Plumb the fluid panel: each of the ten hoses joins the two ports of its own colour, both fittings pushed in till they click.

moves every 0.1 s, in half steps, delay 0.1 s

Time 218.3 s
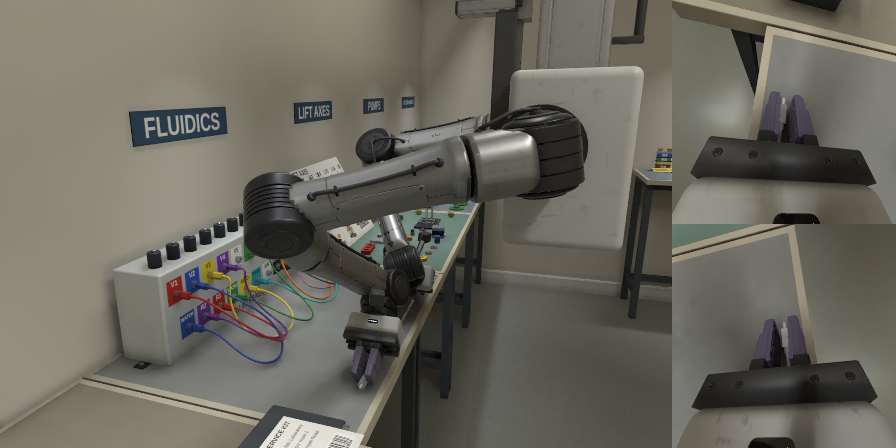C514 R552612543529558576593500464013e530534569 L511613440470558424407500537013e481539427

R430406518494454501500 L463408524505546497500
R411410519494444501500e500384500 L450410534505556497500e492398511
R398420516496442500500 L442420541504558498500e498396510
R385432512498440501500 L433428554502560499500e504400507
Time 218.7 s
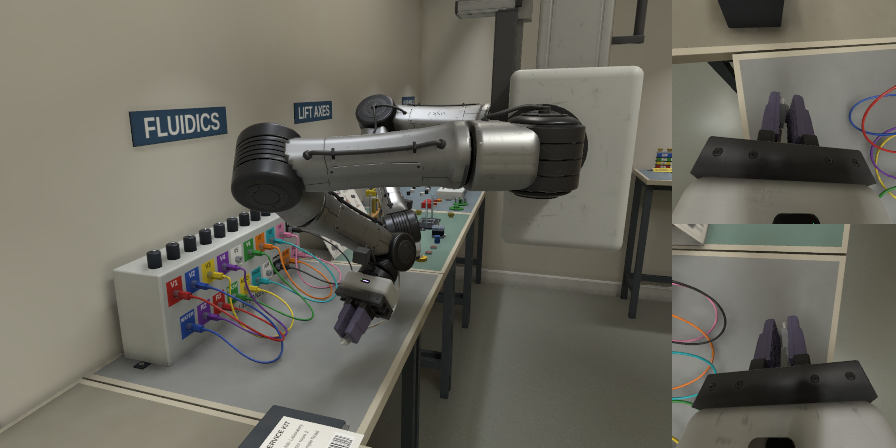C514 R537594547503562578600500496013e530513571 L503595446449561440424500565013e478522427

R378440506498440501500 L429434563500560500500e509404504
R374448504501440502500 L427438578500558500500e514410506
R373454502503440501500e520462521 L426442587498558501500e516414505
R374462499503442501500e525502548 L427446600499558503500
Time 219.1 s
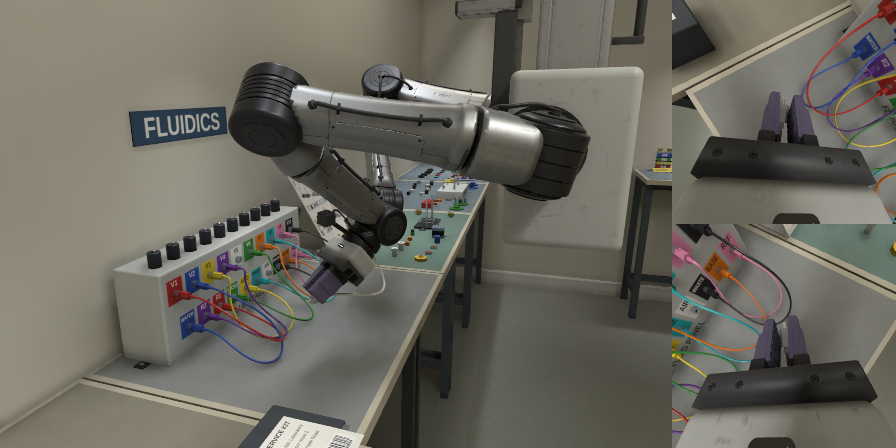C514 R512582548471562573593500538013e532495570 L489581459429562466457500590013e480501429

R379470497501444502500e527528562 L434450608499556503500e510460493
R390484496502446504500e525538554 L439458614501552502500e498498479
R402494496503448505500e518532540 L440462616501550502500e492522475
R417512495502450504500e516540537 L439470619502548504500e493524490
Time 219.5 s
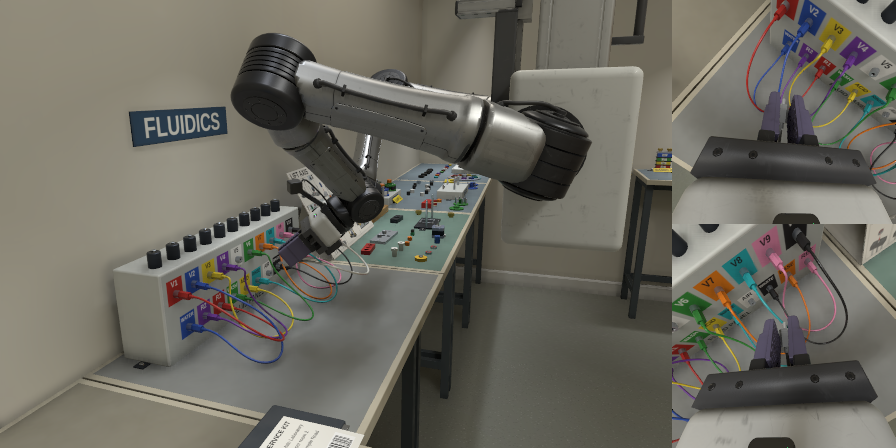C514 R488577547445561557571499570013e537498580 L475571482420560495494501600013e482492428

R429528498502452504500e517546538 L440478620502548504500
R445558501502456504500e515574537 L442498619502546504500
R455580500500460504500e516596537 L446518610502540504500
R468598503499472503500e513606525 L457554578503528501500e496520527
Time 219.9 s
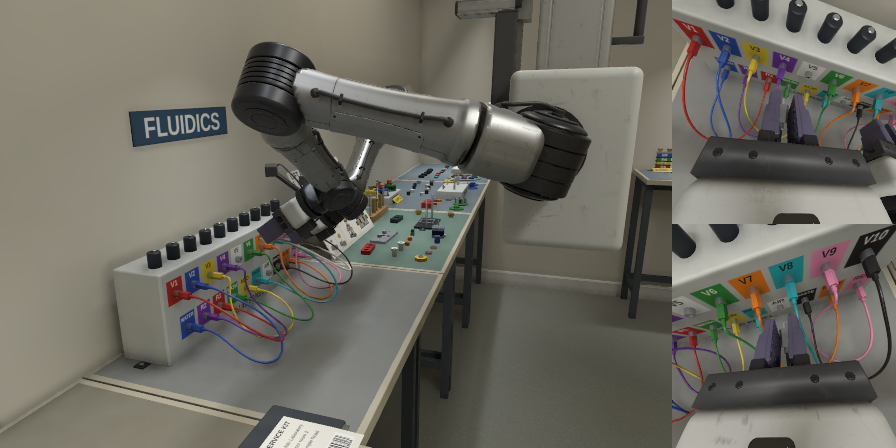C514 R474583547428558537545499589013e540507587 L463568506421558521527501596013e482495430

R476604506498486501500 L469580545502514499500e489578522
R471586510 L471578526e485594505
R464562514 L466562522500500500500
R463534516 L464534521
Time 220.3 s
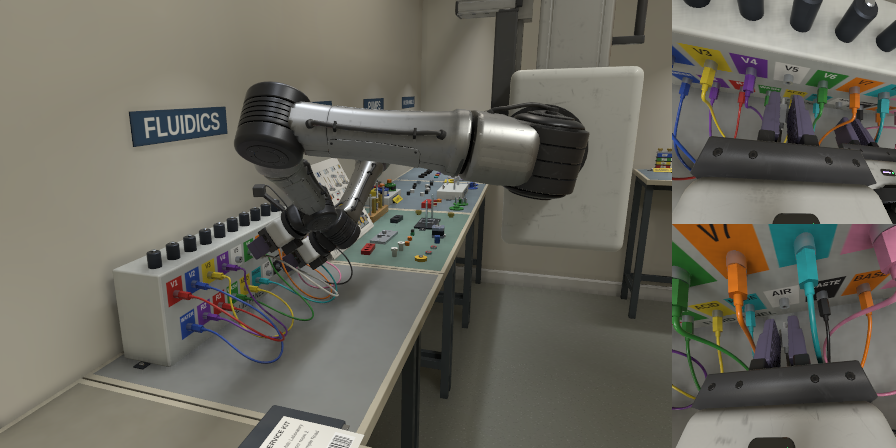C514 R468601548424557530536500593013e541524588 L455581516423557529536500593013e480507435

R471516513 L472516519
R483504506 L485506510
hold
hold
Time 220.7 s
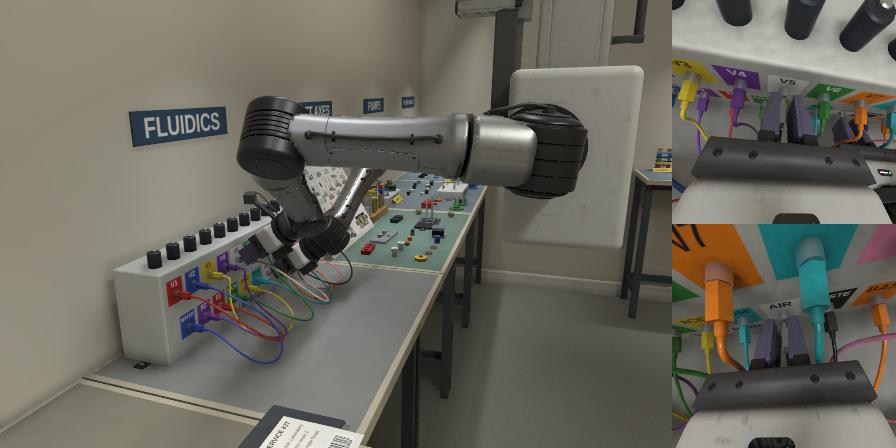C514 R463604550424557530537500593013e539528586 L450584519423557529536500593013e480512438

hold
R495502503 L495500503
R488502506 L491500505
R482498509 L489500505
R479494511501500502500 L487500505
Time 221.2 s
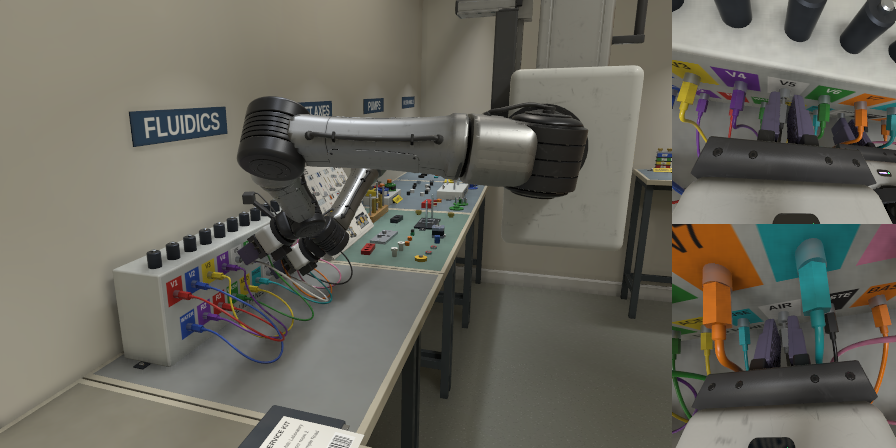C514 R462605550424558530537500593013e539528586 L450584519423557529536500593013e480512438

R469492518502500504500 L483500506
R462490522 L481500507
R455486525503500505500 L478500509
R449484528 L476500510
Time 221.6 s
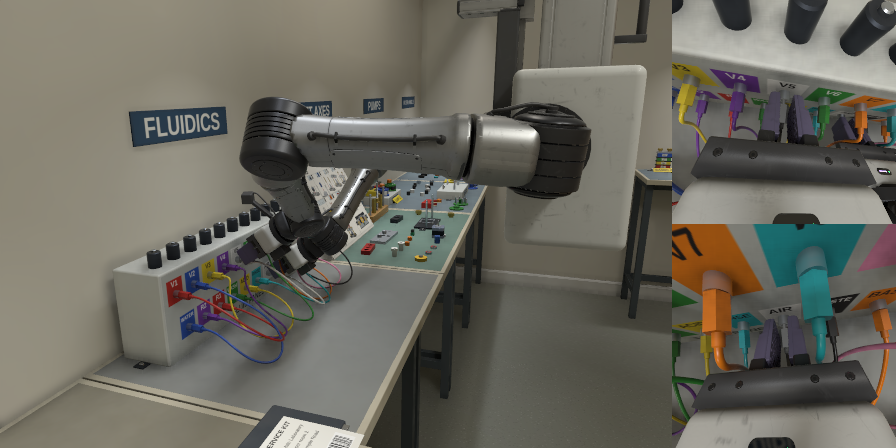C514 R461604551424558530536500593013e539528586 L449584519424557529536500593013e480512438

R447484529 L476500510
R447484529 L473500509
R453486526 L467496510503500501500
R461488520503502505500 L459492512502500504500
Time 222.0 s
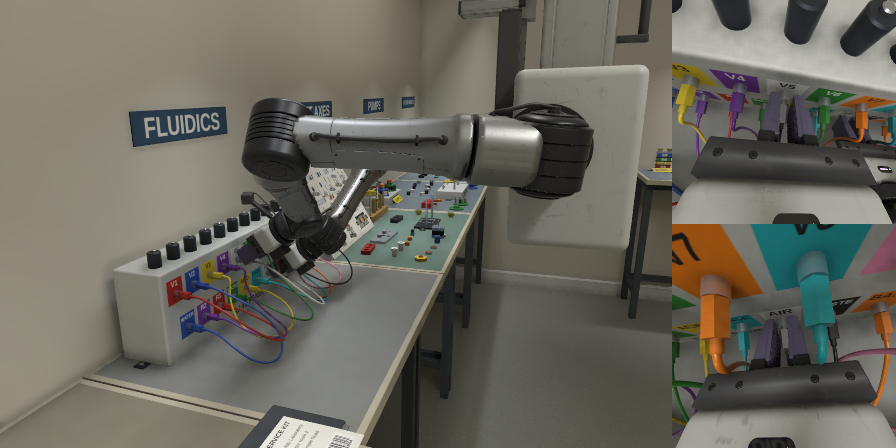C514 R461605551424558529536500593013e539527585 L449584519424558529536500593013e480512438

R467492515502502504500 L450486512504500507500
R474496511501502502500 L444484513
L446482512505498509500
R476496510500500500500 L447484511
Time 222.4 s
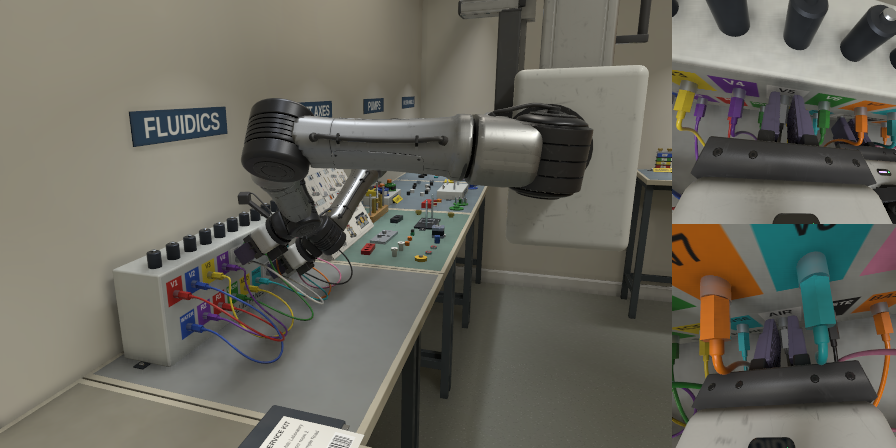C514 R460605551424558530536500593013e539528585 L448584520425559530537499593013e480512438

R481496507 L462488508503498510500
R488498504 L478492505502498508500
R495498503 L490496503501498506500
R500498500 L502498499502498504500
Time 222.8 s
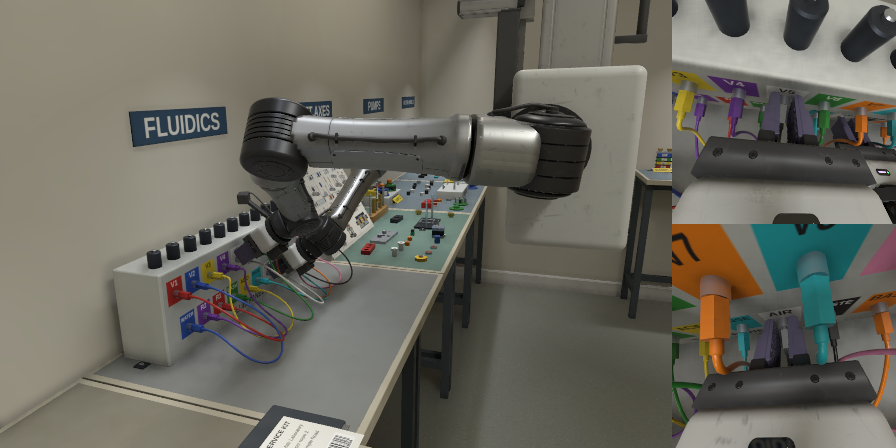C514 R460605551424558530536500593013e539528586 L448584520425559530536500593013e480512438

L504500498
R502498499
hold
hold
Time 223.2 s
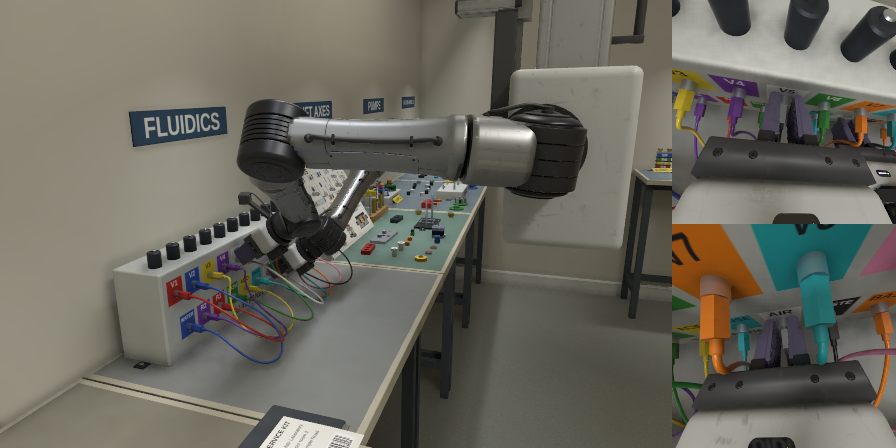C514 R460605551424558530536500593013e539529586 L448584520424557530536499593013e480513438

R504498498
R505498497
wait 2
R500496500500500500508
R495496503
hold
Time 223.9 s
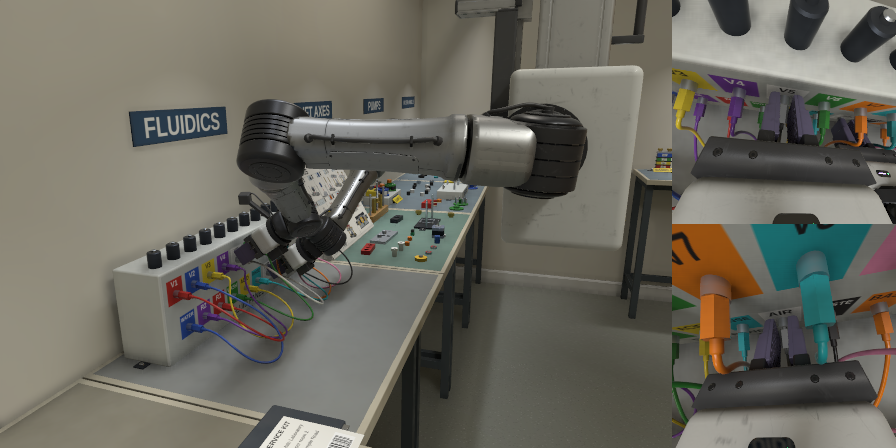C514 R460605551424557530536500593013e539529586 L448584520424557530536499593013e480513438

hold
hold
hold
hold
R493496504500500500490
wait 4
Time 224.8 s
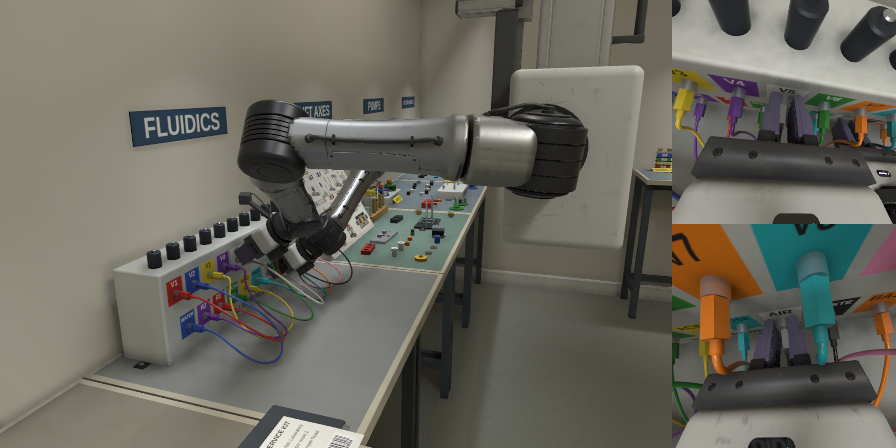C514 R460605551424558529536500593014e539529586 L448584520423557530536499593013e480513438

hold
hold
L498498501500500500500
hold
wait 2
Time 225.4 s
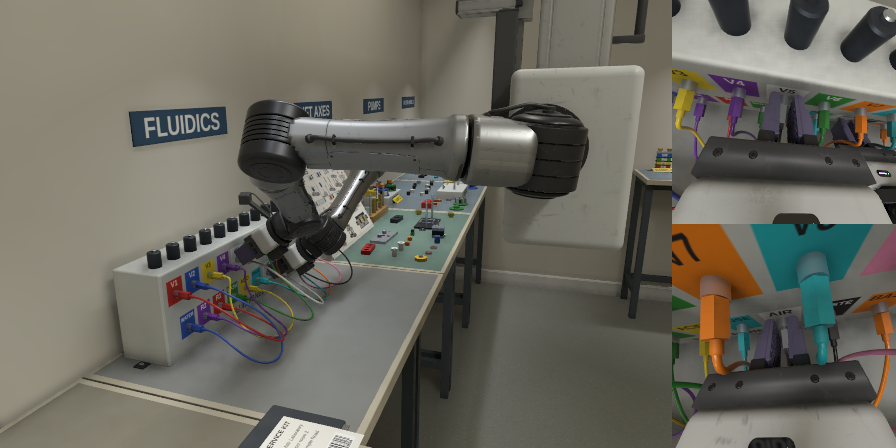C514 R460605551424558529536500593013e539528586 L448584520424557530536499593013e480513438

R491494505 L498500501500500500510
R488494506501500502500 L498500501500500500509
R480490513502500504500
R469488518
R460484523503502505500
R451482527504502507500 L490494503
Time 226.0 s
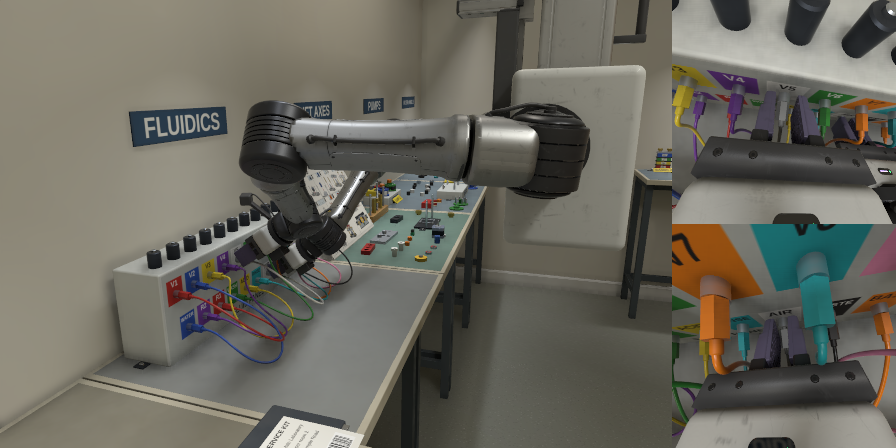C514 R460605551424558529536500593013e539528586 L449585520424558530536499593022e480513438

R449482528
hold
R464486521502502508500
R479492511503502505500
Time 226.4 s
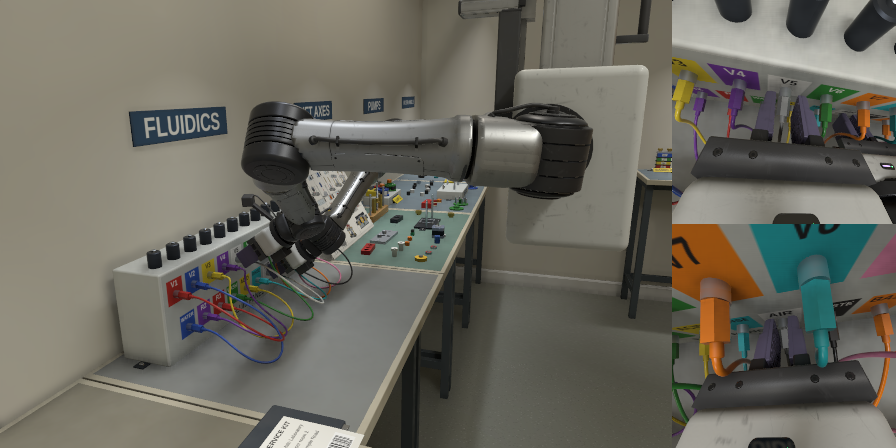C514 R460605551424559529535500594013e539528586 L450585519424558529536499593022e480513438

R489494505502502504500
R496496502
R498496501
hold
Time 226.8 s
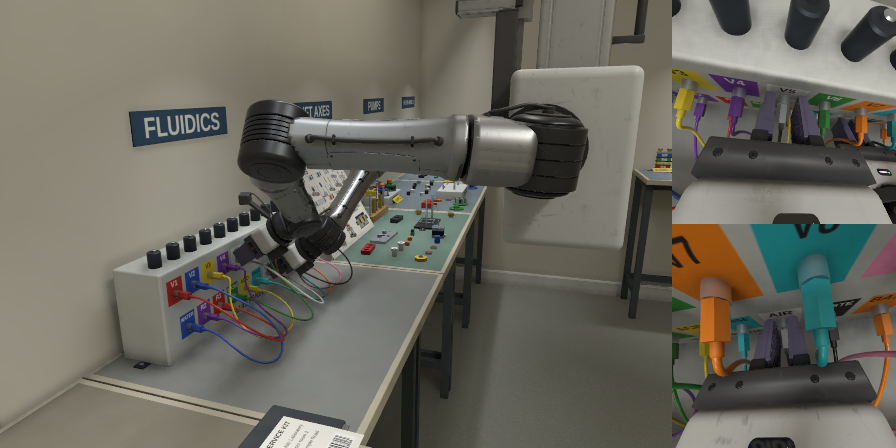C514 R460605551424558529536500593013e539529586 L448584520424557530536499593022e480513438

hold
R502498499
R505498497
hold
R505498497499500498500
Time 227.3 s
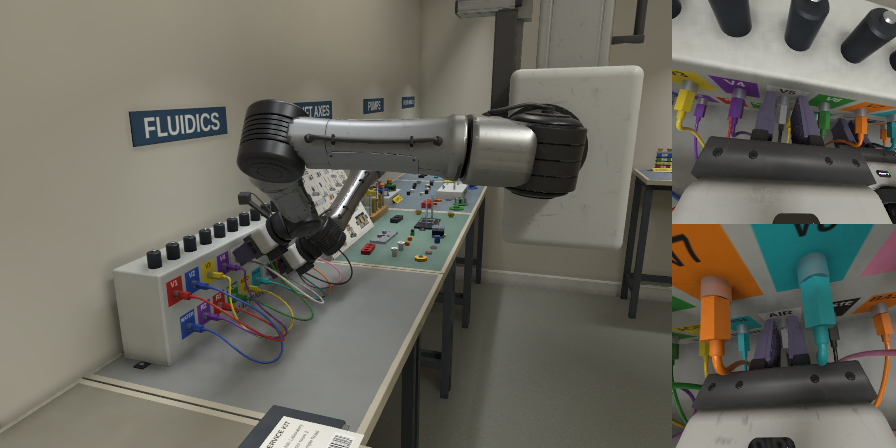C514 R460605551424557530536500593013e540529586 L448584520424557530536499593022e480513438

hold
hold
R500500500500500500500
hold
hold
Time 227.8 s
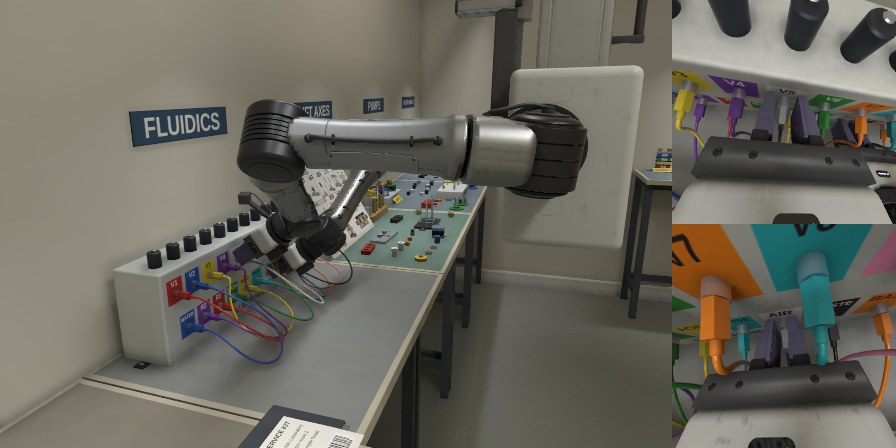C514 R460605551423557530536500593013e540529586 L448584520424557530536499593022e480513438

hold
R500500500500500500510
R500500500500500500509
hold
hold
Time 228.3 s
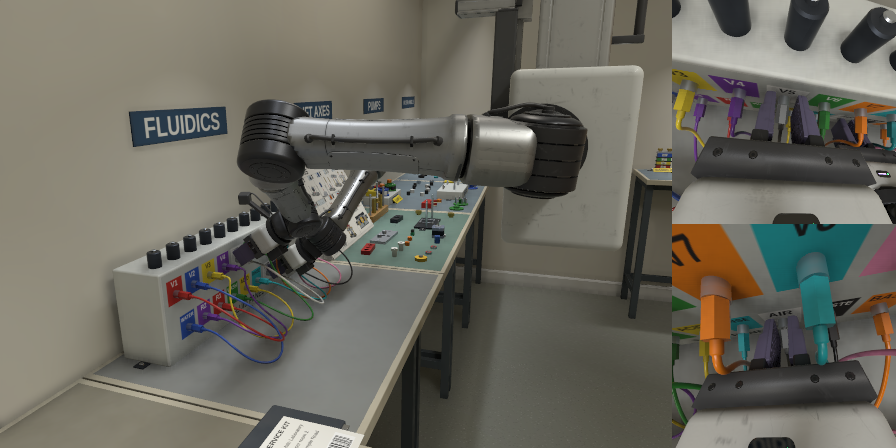C514 R460605551423557530536500593014e540529586 L448584520424557530536499593022e480513438

hold
hold
hold
R503502501501500502500
R506502499501500506500
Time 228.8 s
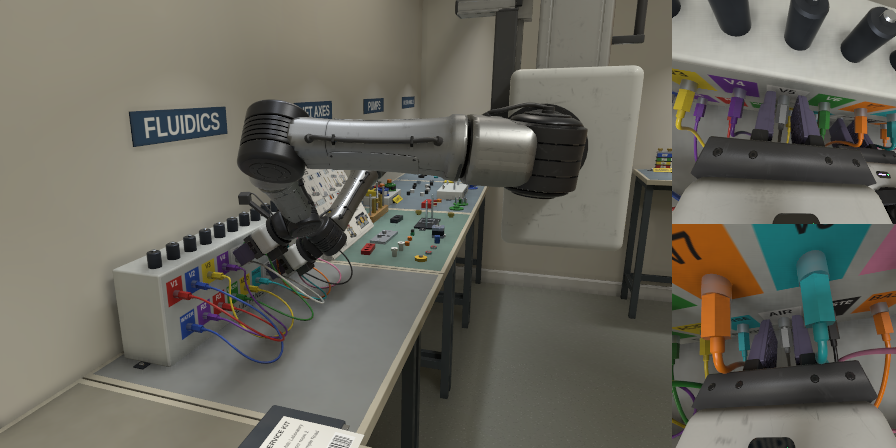C514 R460605551423557530536500593022e540529586 L448584520424557530536499593022e480513438

R504504498502500508500
R499504498504500507500
hold
hold
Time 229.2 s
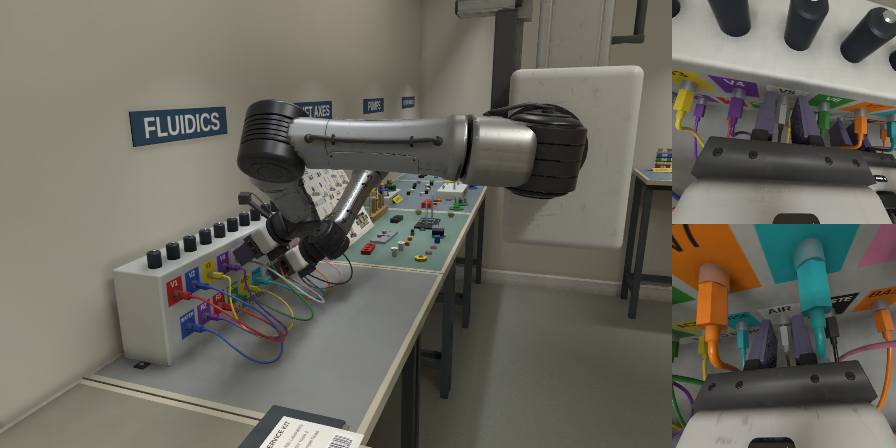C514 R461605551421553531536500593022e540531586 L448584520424557530536499593022e480513438

hold
R501500502500500500478
hold
R500500500
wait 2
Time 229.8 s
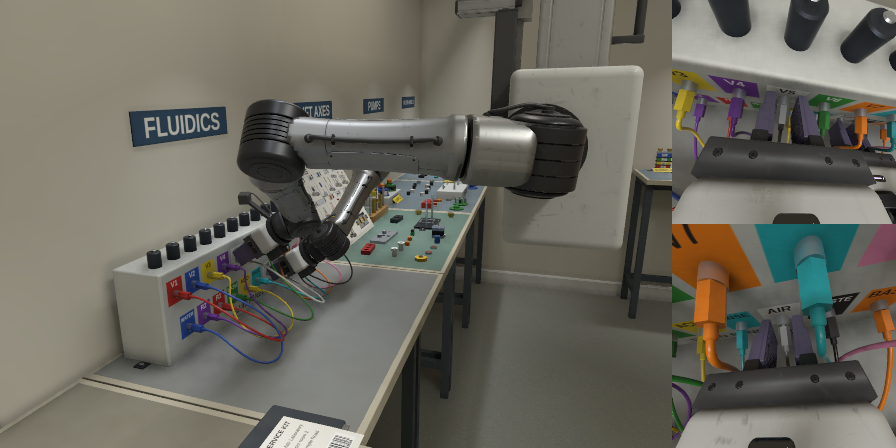C514 R461605551420552531536500593022e540531586 L448584520424557530536499593022e480513438

hold
hold
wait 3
R500500500498500496500
R500500500496500493500
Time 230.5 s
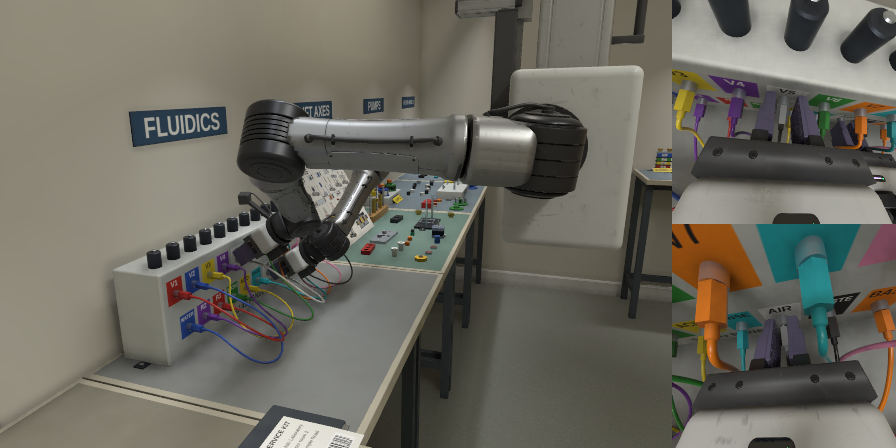C514 R461605551421552531536500593013e540531586 L448584520424557530536499593022e480513438

R500498500495500491500
R498498501496500493500
R493498504
R488496506
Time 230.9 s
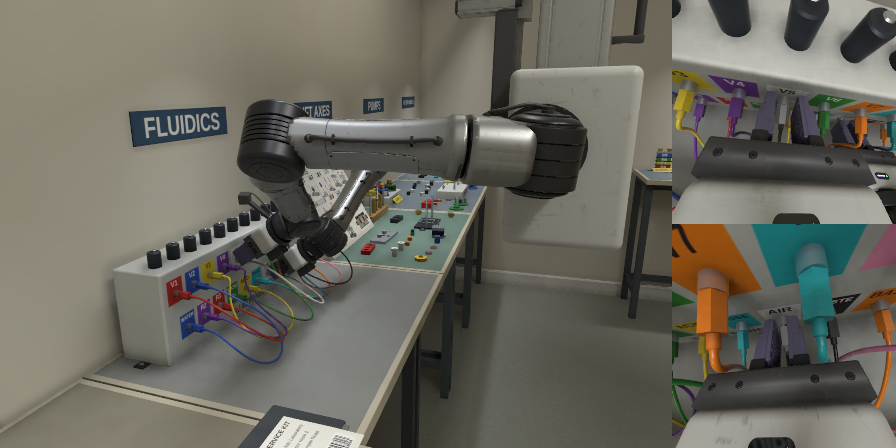C514 R461605551423557529536500593013e540530586 L448584520424557530536499593022e480513438

R480494513501500502500
R469490518502500504500
R460486523503502505500
R451484527504502507500
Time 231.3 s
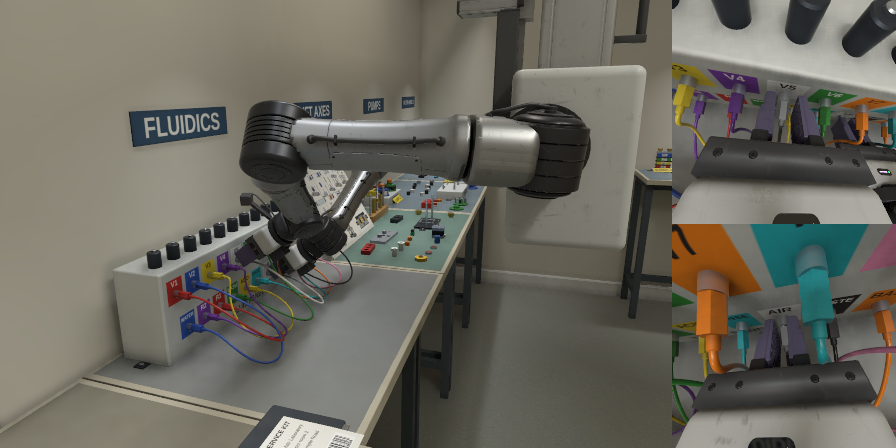C514 R461605551424558529535500594013e540529586 L449585519424558530536499593022e480513438

R449484528
hold
R465490520503502505500
R481494512502502504500
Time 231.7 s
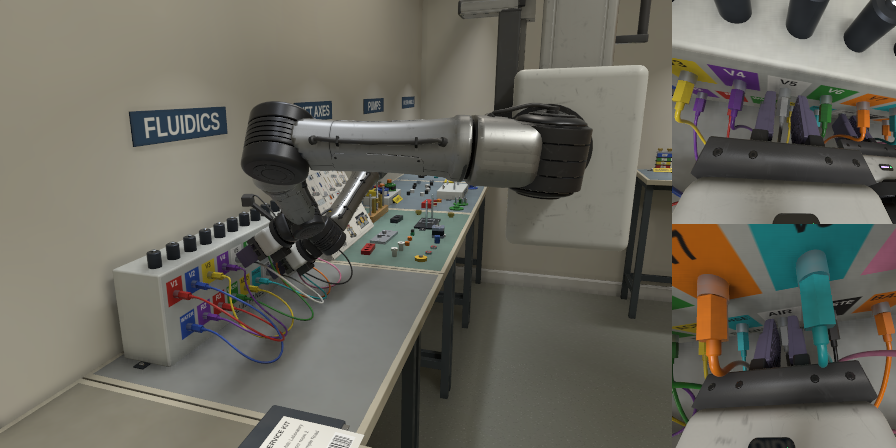C514 R460605551424558529535500594013e540529586 L450585519424558529536499593022e480513438

R491498505
R498500501501502502500
R500500500
hold
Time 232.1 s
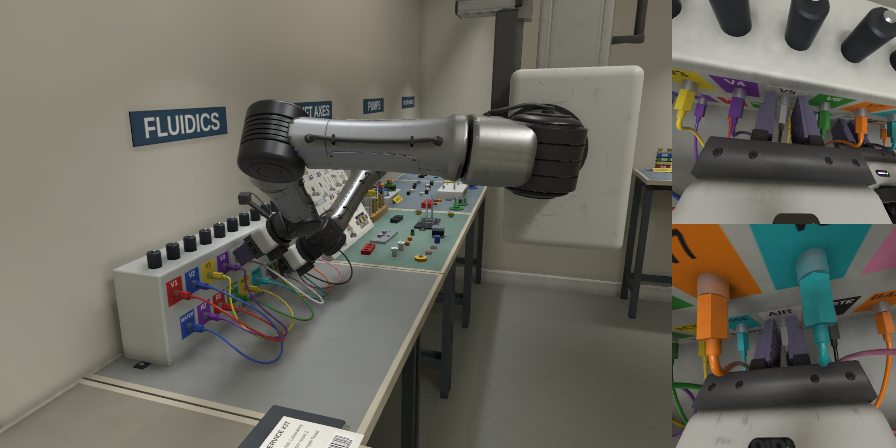C514 R460605551424558529536500593013e540530586 L448584520424557530536499593022e480513438

hold
R502500499
R504500498
R505500497
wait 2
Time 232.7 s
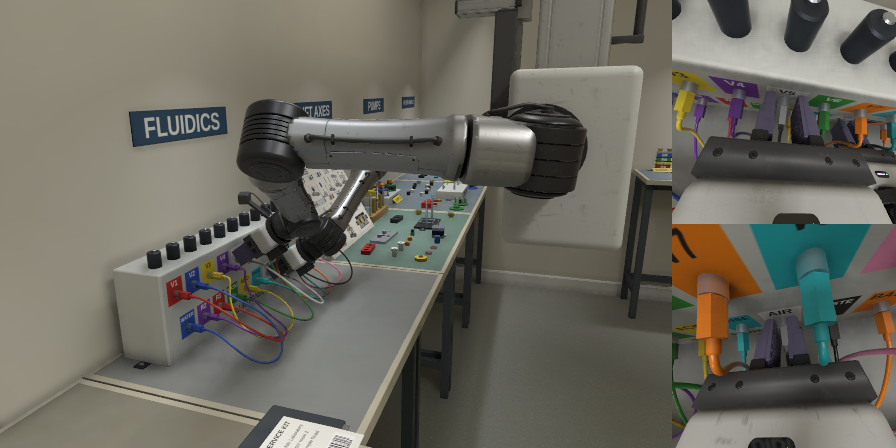C514 R460605551424557530536500593013e540530586 L448584520424557530536499593022e480513438

R502500499
hold
hold
hold
R500500500
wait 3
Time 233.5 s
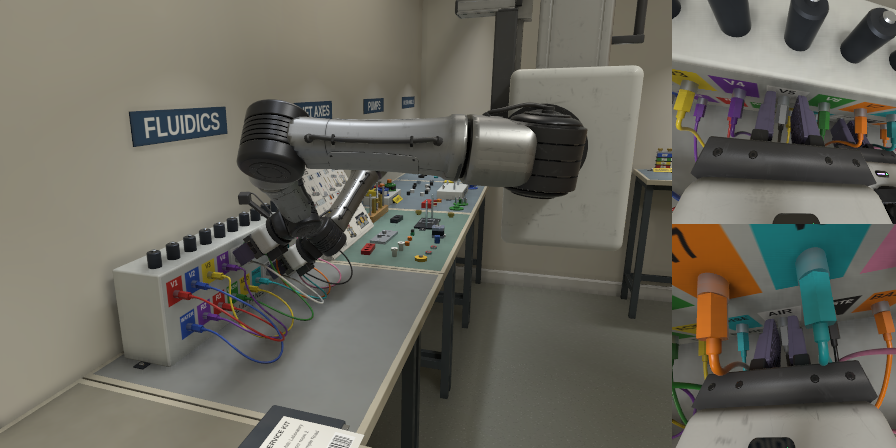C514 R460605551423557530536500593013e540530586 L448584520424557530536499593022e480513438

R500500500500500500510
R500500500500500500509
hold
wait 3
R502496499 L504496498
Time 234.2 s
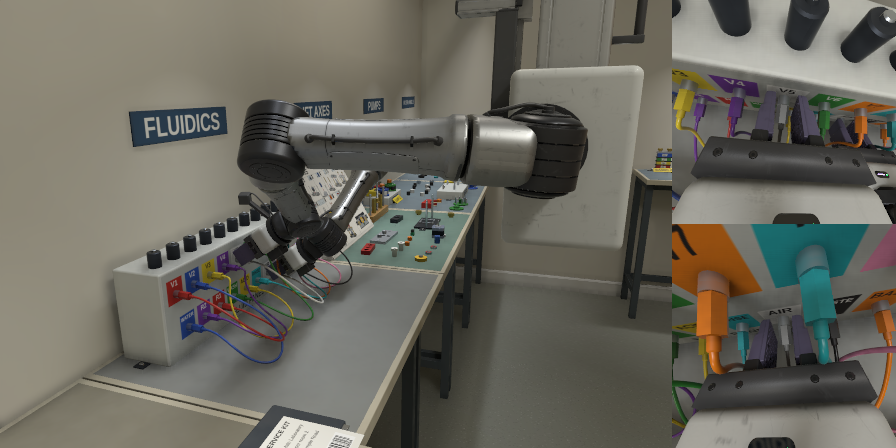C514 R461605551423557530536500593022e540530586 L448584520424557530536499593022e480513438

R521478492 L522480491
R539456484 L542464481
R551430481499502498500 L558452468
R549412482 L562450459498498501500
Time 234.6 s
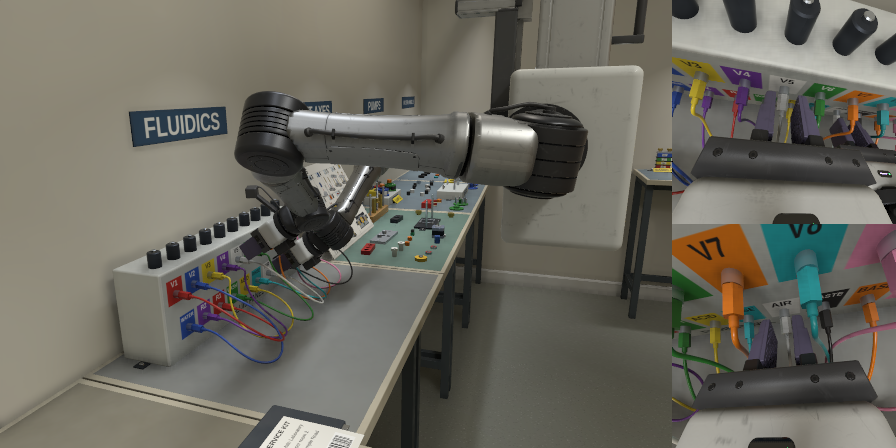C514 R466599549424557530536500593022e541527589 L454579517424557530536499593022e480511435

R539396484500504500500 L558454450499498503500
R536394491500506500538e514426513 L553460446501496502538
R553408489500508500500 L555460445501492502500
R577424488501510497500 L560458451500490500500e504462478
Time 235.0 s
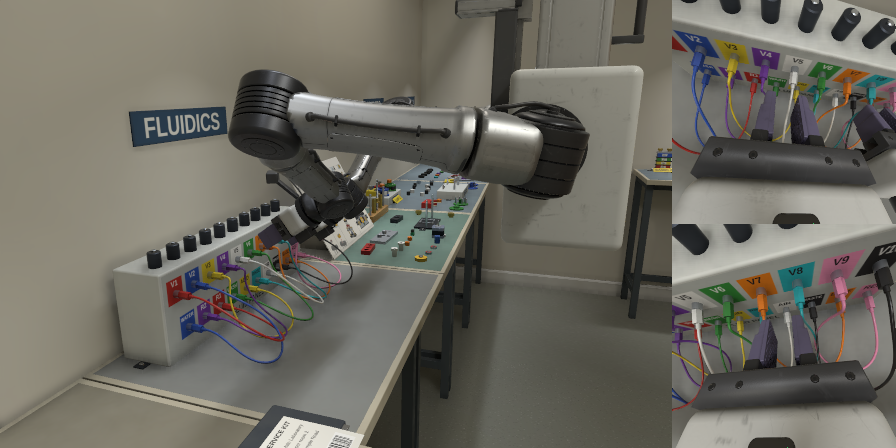C514 R475579546425557532539500592022e545514593 L466570507422556528534499594022e480503428

R595438492502510499500 L560464460499490498500
R597444500500508500500 L557474466499490498500
R590452501500506500500 L553480473499492498500
R578460498500504500500 L552482478499494498500
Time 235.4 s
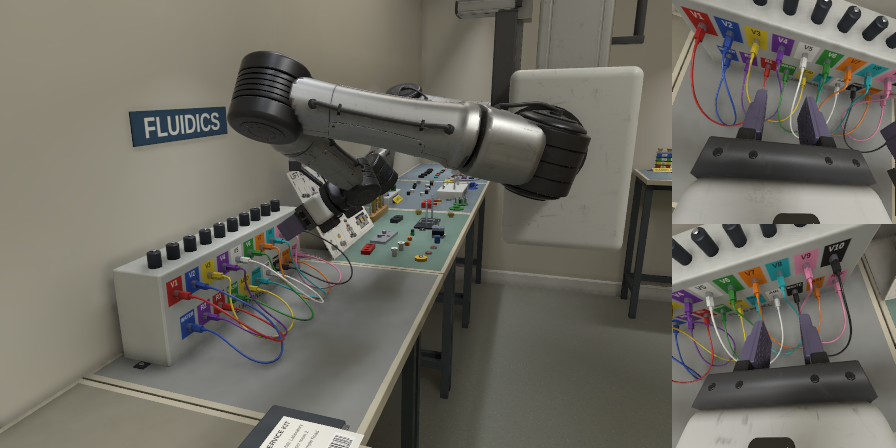C514 R493566545427558536544500590042e550505598 L478563499421557523528500596044e481498425

R558470495 L541484484
R537480493 L529486487
R518488495 L514490493
hold
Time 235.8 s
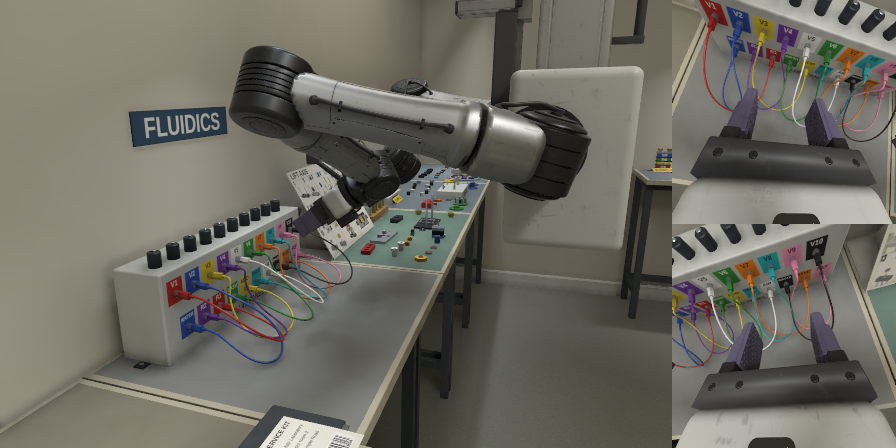C514 R504560544427558537545500589060e554502600 L486560496421558522526499597060e481496426

hold
hold
hold
hold
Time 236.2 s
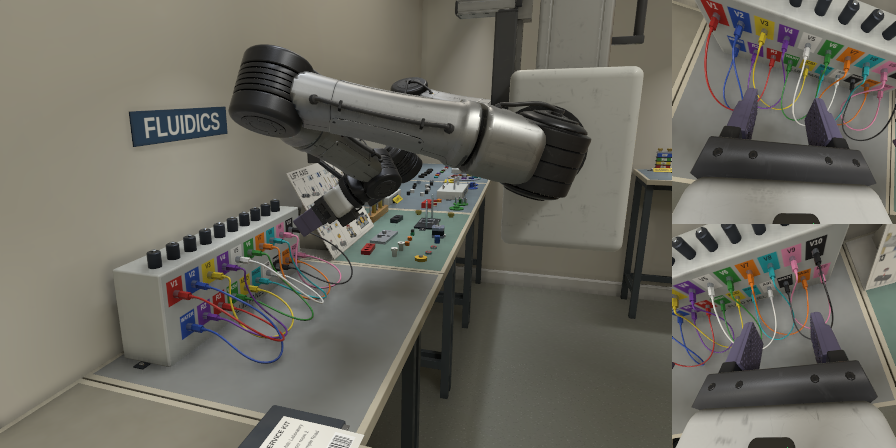C514 R505560544427558537546500589060e554501600 L486560496421558521526500597060e481496426

hold
hold
hold
hold
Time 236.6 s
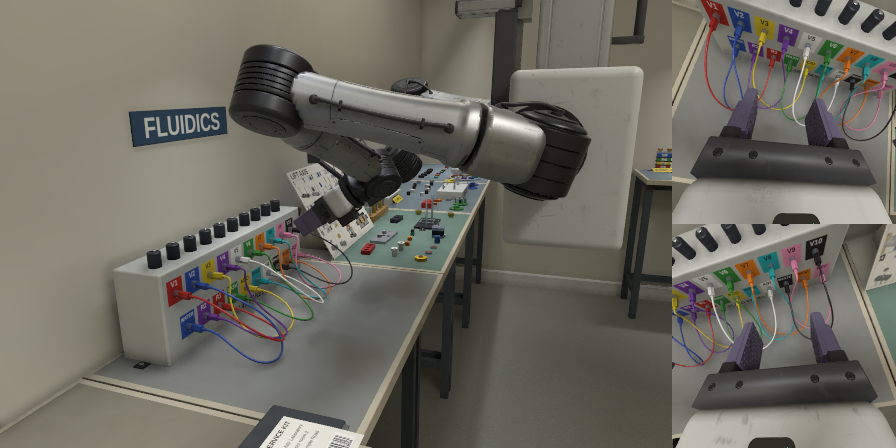C514 R504560544427558537546500589060e554501600 L486560496421558521526500597060e481496426

done
